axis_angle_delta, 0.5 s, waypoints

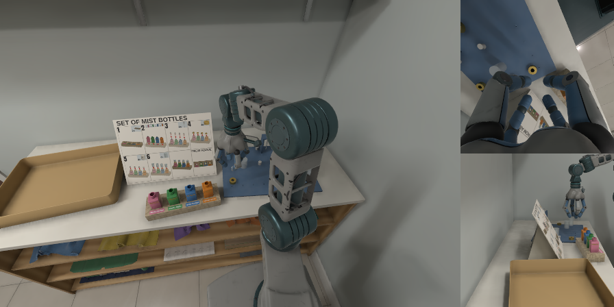R 534 48 163, 0 0 -100, -18 98 1, 38, tips 0 -28 157, 29 0 158, 0 28 157, -29 0 158. Base. Camera 21 148 720, 71 -13 -70, -18 -98 0

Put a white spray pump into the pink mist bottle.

position: 4.8 -10.8 0.7; rotation: -0.05 0.00 1.00 4.6; thumb: 0.0 0.0 0.0; index: 0.0 0.0 0.0; middle: 0.0 0.1 0.0; ring: -0.1 0.0 0.0
